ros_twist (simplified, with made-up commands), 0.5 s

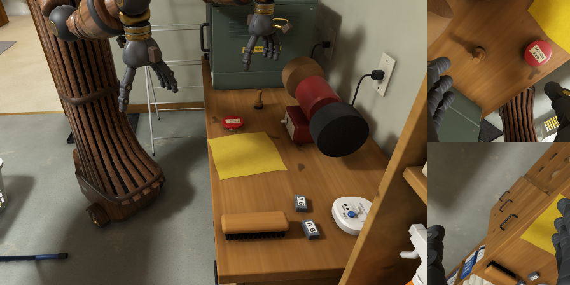R 635 -203 227, 0 0 -100, 0 100 0, 126, tips 0 -75 145, 23 74 147, 0 74 147, -23 74 147. L 698 205 212, -1 0 -100, -4 -100 0, 110, tips 0 65 145, 23 -62 147, 0 -62 147, -23 -62 147. Camera 1242 -628 600, -54 60 -59, 75 66 -1

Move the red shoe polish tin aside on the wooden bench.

right_twist: {linear: {x: 0.000, y: 0.000, z: 0.000}, angular: {x: 0.00, y: 0.00, z: 0.00}}
right_gripper: {position: 0.126}
right_thumb: {thumb_x: 0.000, thumb_y: 0.000, thumb_z: 0.000}
right_index: {index_x: 0.000, index_y: 0.000, index_z: 0.000}
right_middle: {middle_x: 0.000, middle_y: 0.000, middle_z: 0.000}
right_ring: {ring_x: 0.000, ring_y: 0.000, ring_z: 0.000}
left_twist: {linear: {x: -0.029, y: -0.188, z: -0.069}, angular: {x: 0.00, y: 0.07, z: -0.25}}
left_gripper: {position: 0.093}
left_thumb: {thumb_x: 0.000, thumb_y: -0.005, thumb_z: -0.001}
left_index: {index_x: 0.000, index_y: 0.003, index_z: 0.000}
left_middle: {middle_x: 0.000, middle_y: 0.003, middle_z: 0.000}
left_ring: {ring_x: 0.000, ring_y: 0.003, ring_z: 0.000}
